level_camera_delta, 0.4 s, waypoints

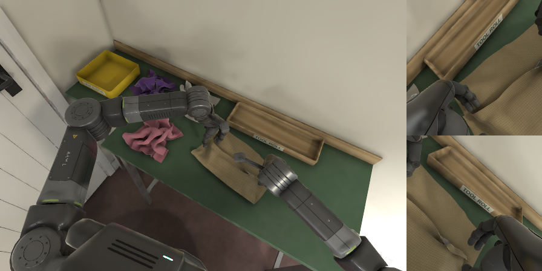R 225 727 291, -4 100 -9, 49 10 86, 30, tips 15 24 124, 24 69 125, 6 69 125, -10 40 66, -21 39 60. L 59 737 426, -16 94 -30, -73 -32 -61, 43, tips 15 -18 124, 24 -76 126, 7 -76 125, -10 -41 66, -21 -39 60. Base. Camera 775, 3 85 52, 100 -4 0

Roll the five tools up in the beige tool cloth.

R500525500500500500500t500500500i500500500m500499500r501500499l500500500 L500512501500500500501t500500500i500500500m500500500r500500500l499500499 B500500500
